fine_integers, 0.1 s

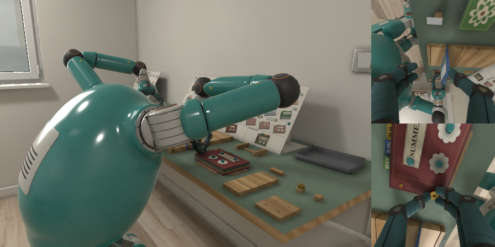R 341 -59 44, 0 1 -100, -96 -29 -1, 7, tips 0 -13 145, 12 12 146, -12 11 146. L 307 270 148, -3 -64 -77, 100 -4 0, 62, tips 0 40 146, 12 -39 147, -12 -39 147. Base. Camera -255 -822 378, 55 80 -24, 83 -56 0
34125,-5852,4422,-25108,18666,71,721,0,-1299,14485,1152,1202,14610,-1152,1063,14632,30662,26963,14825,18589,17878,-6754,6153,0,3973,14554,1151,-3890,14664,-1152,-3889,14664,0,0,0

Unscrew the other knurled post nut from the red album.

34127,-5953,4364,-28706,12428,78,0,0,-445,14130,1151,549,14357,-1152,276,14343,30664,26913,14813,18593,17880,-6758,6216,0,4005,14557,1152,-3927,14667,-1151,-3926,14667,-7,-3,-1
